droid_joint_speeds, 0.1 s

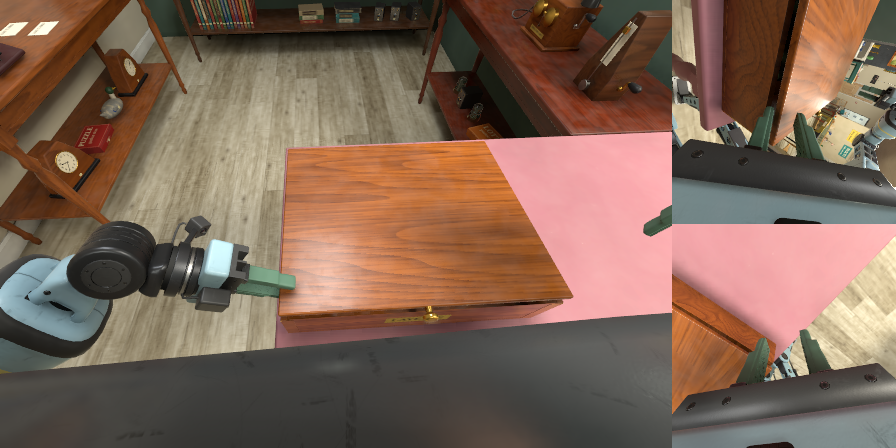R joints 137 99 -101 122 -87 100 -117, 330 -492 203, 1 1 -100, -64 -77 -1, 42. L joints 50 49 -43 134 84 -59 58, 335 65 122, -2 -82 -56, 1 -57 82, 28. Torso joints 416. Base. Head -5 57. Camera 178 -6 530, 54 -5 -84, -9 -100 0

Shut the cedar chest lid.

[0.00, 0.00, 0.00, 0.01, 0.00, 0.00, 0.01, 0.62, -0.08, 0.05, 0.02, 0.02, -0.03, 0.09, -0.08, 0.74, 0.000, 0.000, 0.000, 0.00, 0.00, 0.00]
